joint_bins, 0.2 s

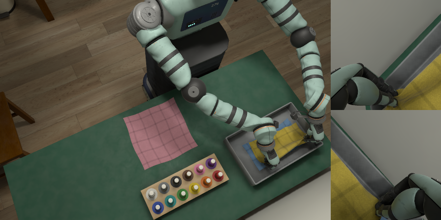R joints 77 5 -52 36 45 -64 67, 686 19 47, 5 1 -100, 100 4 5, 0, tips 12 35 105, 18 40 105, 4 45 106. L joints 61 36 -41 67 57 -76 60, 680 213 68, 0 0 -100, -100 -5 0, 0, tips 13 -34 106, 21 -41 105, 4 -42 106. Torso joints 227. Base. Camera 684 -459 1152, -32 17 -93, 44 90 1

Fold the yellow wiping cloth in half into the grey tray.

131 129 132 129 135 118 126 0 128 128 128 128 128 128 128 128 128 128 128 128 128 128 128 128 0 128 128 128 128 128 128 128 128 128 128 128 128 128
